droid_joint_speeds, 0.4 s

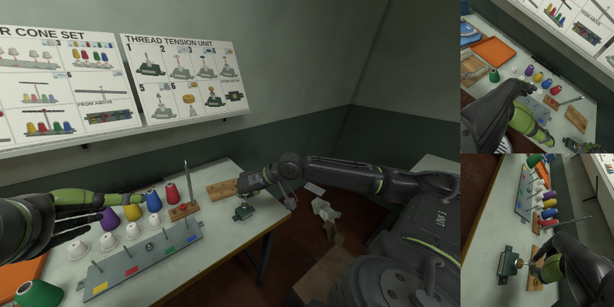R joints 90 94 -94 126 89 -42 -37, 412 -338 888, 38 -18 -91, 49 87 4, 3, tips 16 33 124, 16 58 126, 7 44 69, -10 41 62, -22 40 56. L joints 113 33 -72 134 -102 93 -12, 376 6 1105, 33 -74 -58, -72 -60 36, 96, tips 15 12 123, 21 -106 124, 4 -106 125, -13 -107 122, -28 -104 102. Torso joints 328. Base. Camera 95 -53 1321, 71 -49 -50, -57 -82 0

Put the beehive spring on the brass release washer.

[-0.03, 0.00, -0.02, -0.01, -0.02, 0.05, -0.01, 1.00, 0.000, 0.000, 0.000, 0.000, 0.000, 0.000, 0.000, 0.000, 0.000, 0.000, 0.000, 0.000, 0.000, 0.000, 0.000, 0.00, 0.00, 0.00, 0.00, 0.00, 0.00, 0.00, 0.00, 0.000, 0.000, 0.000, 0.000, 0.000, 0.000, 0.000, 0.000, 0.000, 0.000, 0.000, 0.000, 0.000, 0.000, 0.000, 0.000, 0.000, 0.000, 0.000]
